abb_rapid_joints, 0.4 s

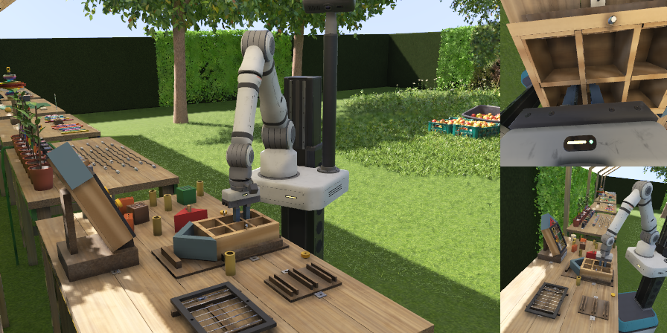R joints -14 30 124 -1 26 -49, 475 103 55, -1 -1 -100, 90 -44 0, 20. Torso joints 496. Base. Camera 1599 877 594, -81 -53 -25, -54 84 -2
MoveAbsJ [-14.1,30.0,124.0,-1.0,26.5,-48.7], vmax, fine, tool0;
g_MoveTo 20.1;
Set_torso [496.0];
Set_base [0.0,0.0,0.0];

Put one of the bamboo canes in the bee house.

MoveAbsJ [-14.0,29.3,124.0,-0.8,27.1,-49.1], vmax, fine, tool0;
Set_base [-0.2,0.0,0.0];
